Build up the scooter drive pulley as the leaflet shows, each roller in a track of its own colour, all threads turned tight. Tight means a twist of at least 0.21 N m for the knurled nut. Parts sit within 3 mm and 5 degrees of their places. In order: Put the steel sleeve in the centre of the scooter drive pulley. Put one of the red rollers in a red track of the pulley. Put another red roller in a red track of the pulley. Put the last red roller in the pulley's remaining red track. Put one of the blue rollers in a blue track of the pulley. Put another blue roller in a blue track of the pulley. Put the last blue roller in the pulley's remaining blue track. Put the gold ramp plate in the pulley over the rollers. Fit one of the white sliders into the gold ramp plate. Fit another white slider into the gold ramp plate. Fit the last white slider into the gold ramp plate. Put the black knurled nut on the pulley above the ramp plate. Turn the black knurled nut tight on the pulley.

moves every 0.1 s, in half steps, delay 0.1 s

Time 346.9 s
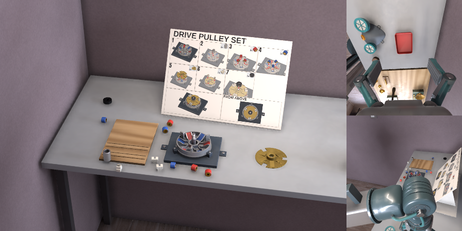C535 R665721640500600500519500598096e669669616

hold
B504500500
B515500500
B529501500
B544501499
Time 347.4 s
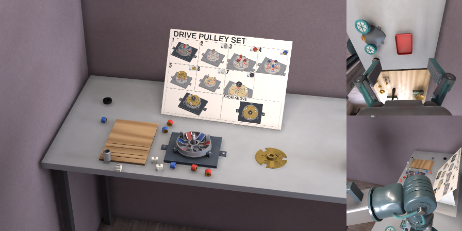C535 R660721641500600500519500598096e664669617

B554501499
B561502499
B564502499
B562501499
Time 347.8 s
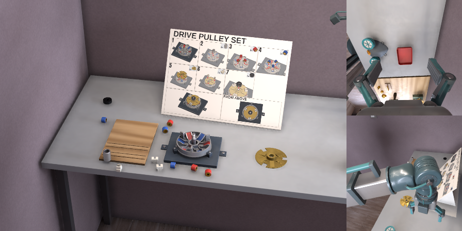C535 R636721645500600500519500598096e641669621

B556501499
B546501499
B534501500
B520501500
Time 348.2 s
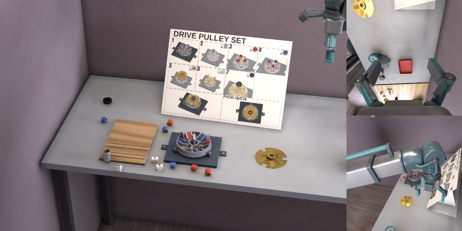C535 R617721649500600500520500598096e621669625

hold
hold
hold
hold
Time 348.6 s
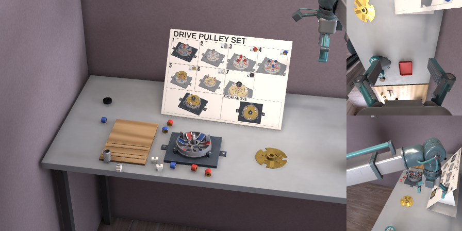C535 R616721649500600500520500598096e620669625

hold
hold
hold
R483502496500500500460
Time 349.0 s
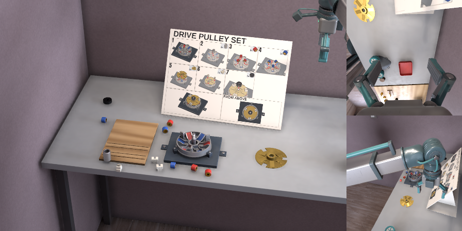C535 R615721649500600500520500598096e620669625

R462504489500500500460
R426508480500500500460
R397510473500500500460
R372514466500500500460
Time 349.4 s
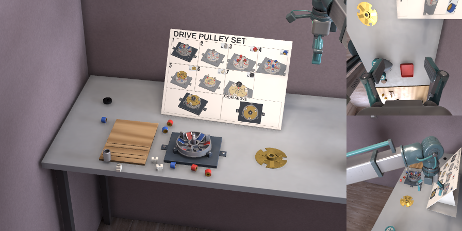C535 R606722647500600500520500598071e611670623

R357514464500500500471
R351516461
R347516462
R347516460
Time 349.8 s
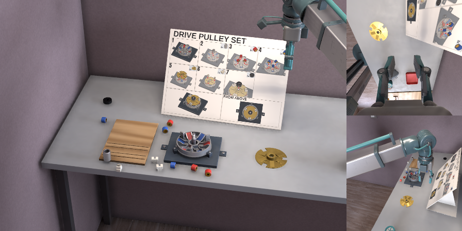C535 R582725640501600500520500598042e590672617

R347516460
R349516459
R349516459
R349516459
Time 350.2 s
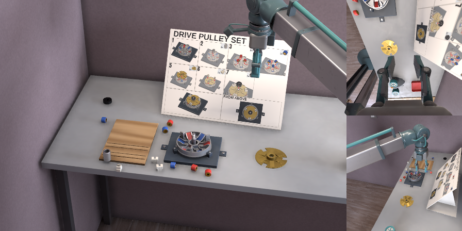C535 R556728634501600500520500598042e568674612

R347516460
R347516462
R347516462
R347516462
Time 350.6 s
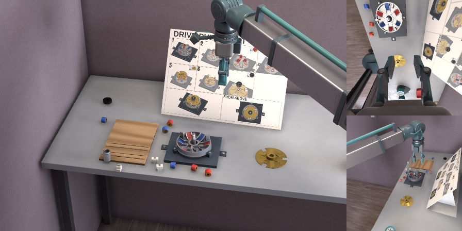C535 R531730627501600500520500598042e545676607

R349516459
R349516459
R349516459
R347516460
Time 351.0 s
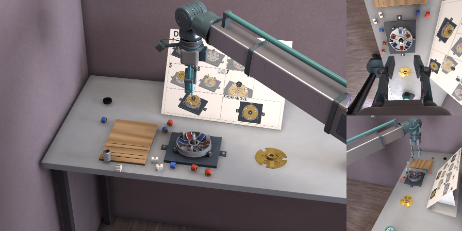C535 R505733620501600500520500598042e522679602

R347516460
R347516462
R349516461
R349516461
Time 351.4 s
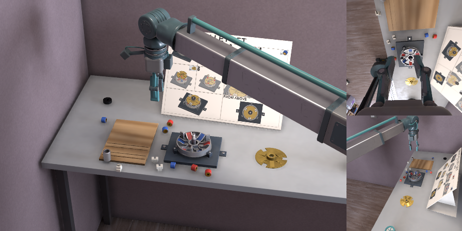C535 R480736613501600500520500598042e498681597

R349516459
R357516462
R370514464
R397510473
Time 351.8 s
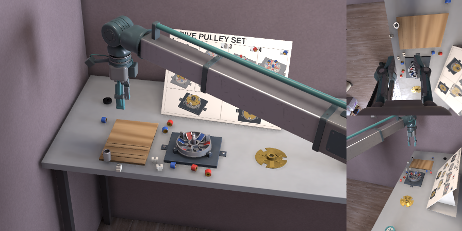C535 R456738607501600500520500598042e476683592

R426506480
R458504488
hold
R494502499
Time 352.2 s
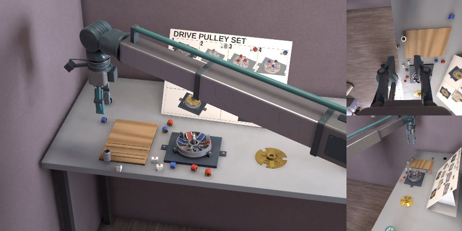C535 R446739604500600500520500598042e466684590

hold
hold
R500502500
R500510500e502510502
R500524500e502524502
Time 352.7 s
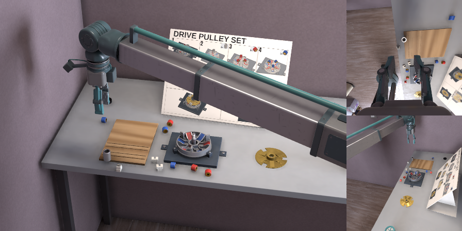C535 R446740604500600500520500598042e466684590

R500542500e502542500
R500556500e502554500
R500564500e502564500
R500566500e502564500
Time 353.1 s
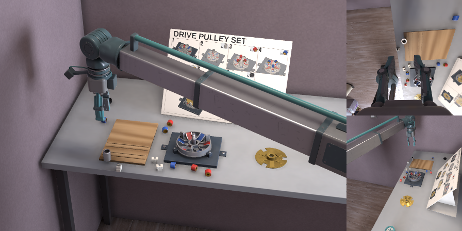C535 R446748604500600500520500598042e466693590

R500564500e502564500
R500558500e502558500
R500558500e502558500
R500560500e502560500
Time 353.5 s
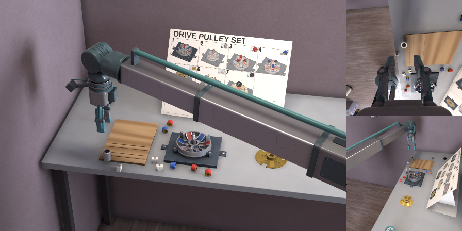C535 R446758604500600500520500598042e466703590

R500560500e502560500
R500558500e502558500
R500558500e502558500
R500558500e502558500
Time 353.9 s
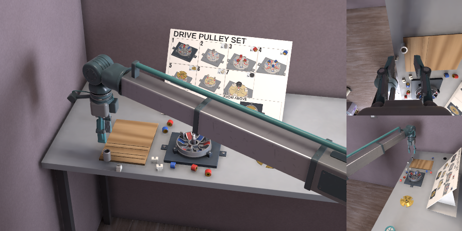C535 R446768604500600500520500598042e466713590

R500554500e502554500
R500544500e502544500
R500528500
hold
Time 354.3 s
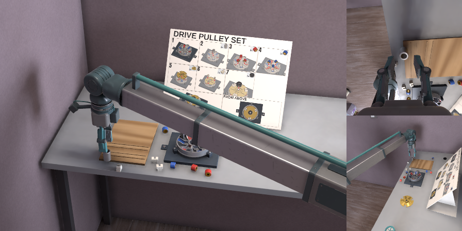C535 R446776604500600500520500598042e466721590

hold
hold
R502514500
R502524498
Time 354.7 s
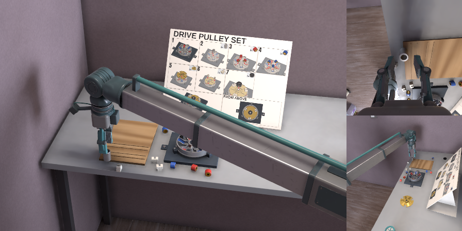C535 R446777604500600500520500598042e466722590

R502532498
R500532500
R500522500
hold
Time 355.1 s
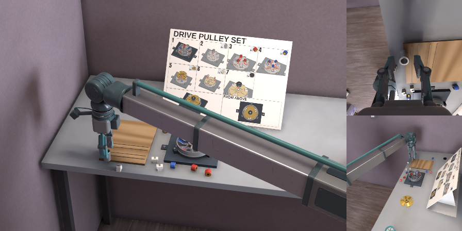C535 R446782604500600500520500598042e467726590

hold
R500500500500498500460
R500500500500498500460
R500500500500500500460
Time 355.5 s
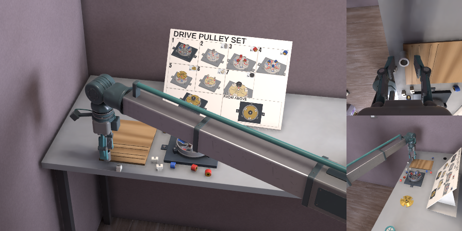C535 R446782604500600500519500598042e467726590

hold
R500500500500500500464
hold
hold
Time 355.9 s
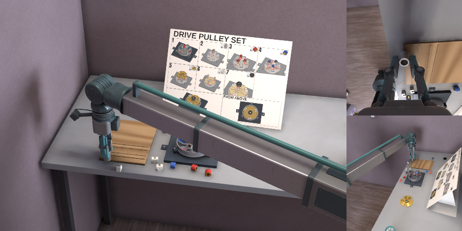C535 R446782604500600500519500598023e467726590

hold
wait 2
R500484500
R506468501
R531454506
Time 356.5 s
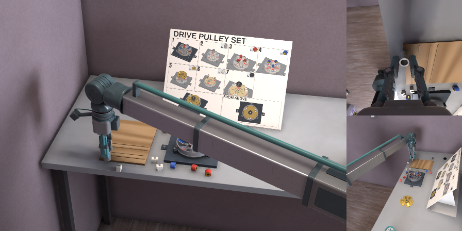C535 R446780604500600500519500598023e467725590

R566452513
R602456520
R627462526
R639464526
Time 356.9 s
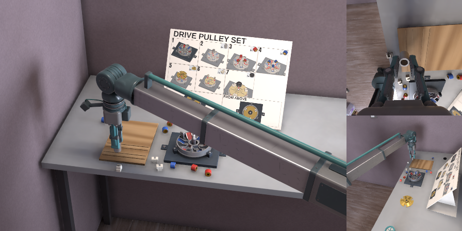C535 R460773607500600500519500598023e480718592

R643466528
R645466527
R644468530
R644466530
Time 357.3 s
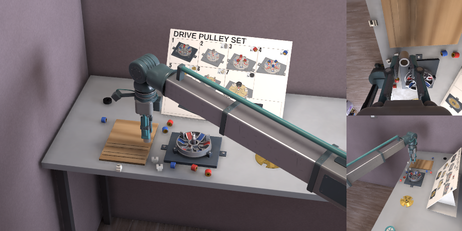C535 R484767612500600500519500598023e503713596

R641468528
R635478525
R621492523
R591506517
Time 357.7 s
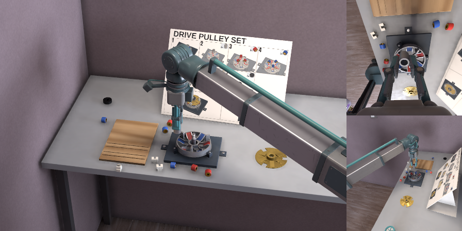C535 R507763616500600500519500598023e524710598

R563514513
R533514507
hold
hold
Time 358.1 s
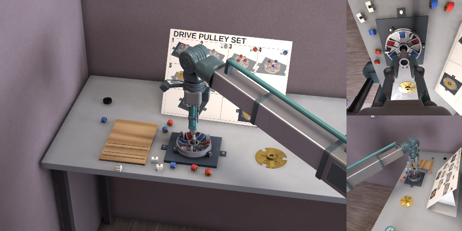C535 R515765618500600500519500598023e531712600

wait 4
R499498496
R501498494
R501504494
R501514496
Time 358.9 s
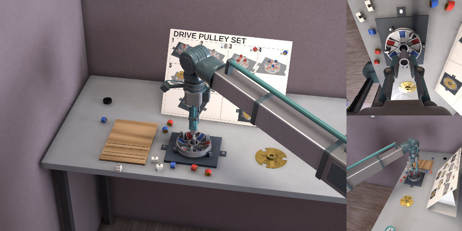C535 R515765617500600500519500598023e531712599

R500524500
R500528500
R500528500
R500526500
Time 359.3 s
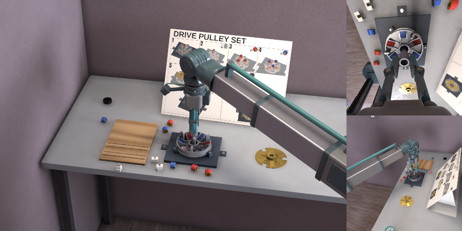C535 R515769617500600500519500598023e531715599

R500528500
R500532500
R500536500
R500538500
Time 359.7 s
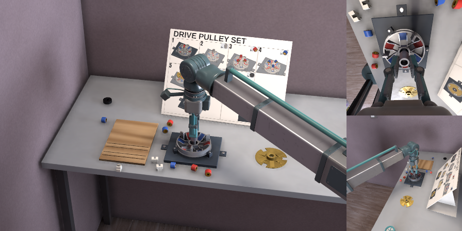C535 R515774617500600500519500598023e531720599

R500536500
R500530500
R500522500
R500516500
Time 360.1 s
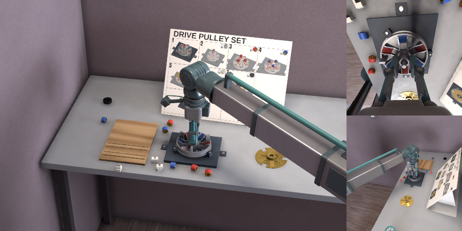C535 R515780617500600500519500598023e531725599

hold
R500504500
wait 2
R500502500500502500510
R500502500500502500507
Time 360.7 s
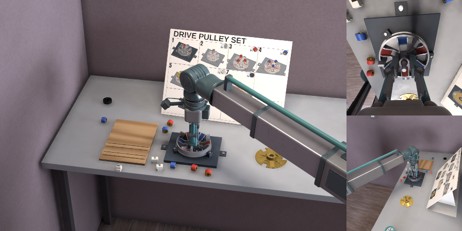C535 R515781617500600500519500598023e531726599

hold
hold
hold
hold
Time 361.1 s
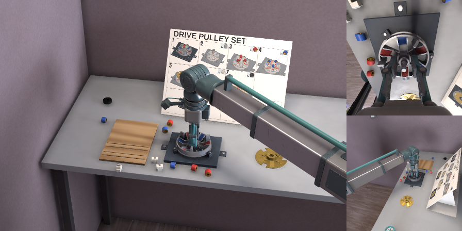C535 R515781617500600500520500598030e532726599

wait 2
R500482500
R501460496500498500500
R505430481
R514418458500496500500
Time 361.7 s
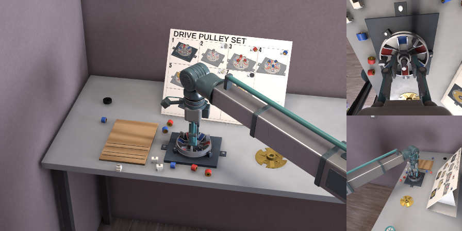C535 R515777617500600500519500598030e532721598

R524448418500492500500
R536496386500488500500
R540544373500486500500
R539568381500488500500
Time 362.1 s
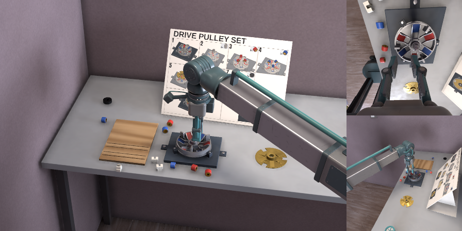C535 R519771603500600500515500599030e537718583

R529568411500490500500
R520556441
R510534470
hold
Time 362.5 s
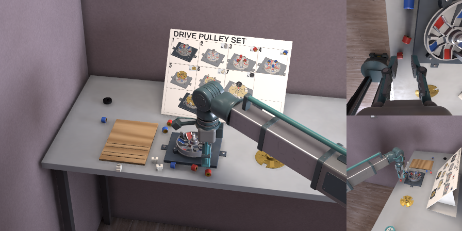C535 R524781589500600500510500600030e542726571

hold
hold
R500500500
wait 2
R500510498
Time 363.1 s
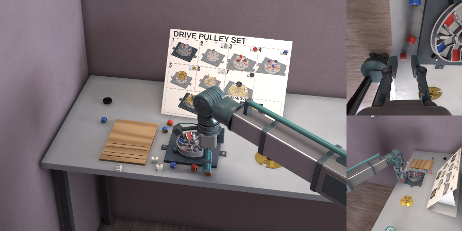C535 R524782588500600500509500600030e542727571

R499518496500502500500
R499524496
R500522498
R500516500
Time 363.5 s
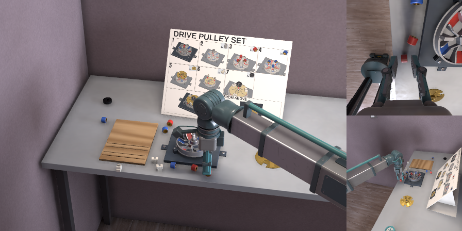C535 R524785587500600500510500599030e542729570

hold
hold
R500500500500500500470
hold
hold
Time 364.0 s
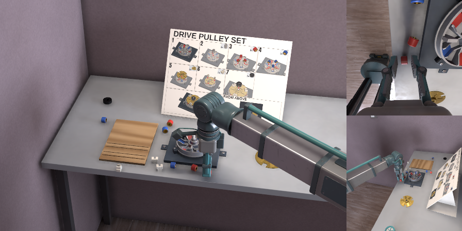C535 R524786587500600500510500599030e542730570

hold
hold
hold
hold
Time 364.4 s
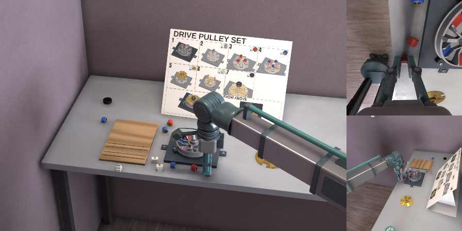C535 R524786587500600500510500599014e542730570

hold
R500486500
R498468502
R497446521500502500500
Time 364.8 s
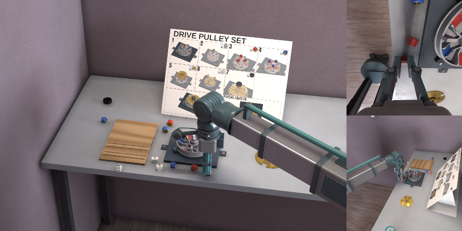C535 R524785587500600500510500599014e542729570

R494434543500504500500
R491432580500506500500
R487438607500506500500
R485458619500508500500
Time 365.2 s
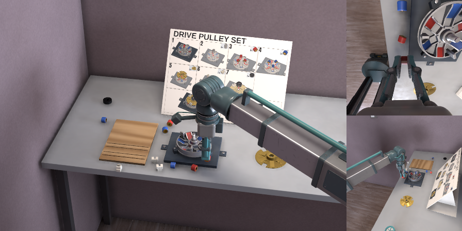C535 R523774598500600500513500599014e540719580

R486478615
R489500589500506500500
R493512562
R495514533
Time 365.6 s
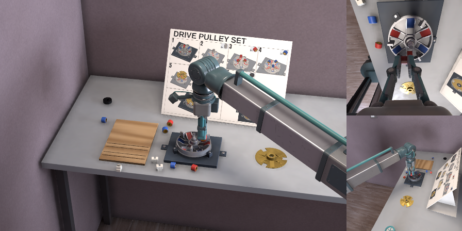C535 R521772614500600500516500599014e537718596

hold
hold
hold
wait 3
R500508500
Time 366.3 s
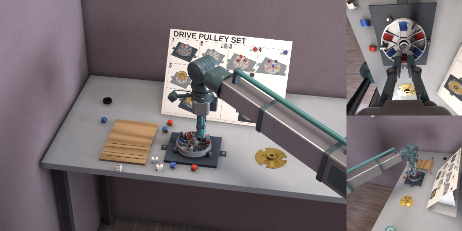C535 R520773616500600500517500599014e537718597

R500518500
R500528500
R500532500
R500532500
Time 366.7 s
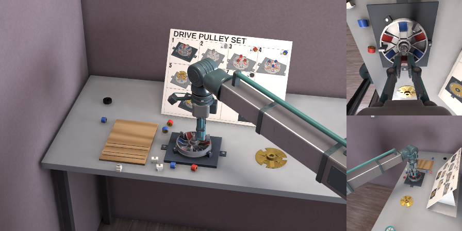C535 R520777616500600500517500599014e537722597

R500526500
R500518500
hold
hold
